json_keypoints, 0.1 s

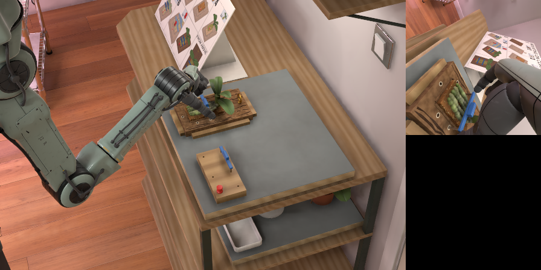R 628 96 85, 53 -20 -82, 35 94 0, 61, tips 19 2 149, 20 109 150, 8 54 76, -13 51 67. Base. Camera -204 -1039 1372, 41 57 -71, 79 -62 -4
{"arm": {"points": [564.0, 120.2, 183.4, 613.8, 58.3, 84.8, 642.1, 134.1, 84.7], "thumb": [19.3, 1.6, 148.7], "index": [19.5, 109.2, 149.7], "middle": [8.1, 54.0, 75.9], "ring": [-13.4, 51.0, 67.1]}, "base": [0.0, 0.0, 0.000]}

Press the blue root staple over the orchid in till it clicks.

{"arm": {"points": [569.9, 121.3, 197.0, 613.3, 60.2, 94.8, 640.9, 136.5, 93.2], "thumb": [19.2, 1.4, 148.6], "index": [19.6, 110.1, 149.6], "middle": [8.1, 53.0, 83.9], "ring": [-13.4, 50.0, 73.1]}, "base": [-0.1, 0.0, 0.000]}
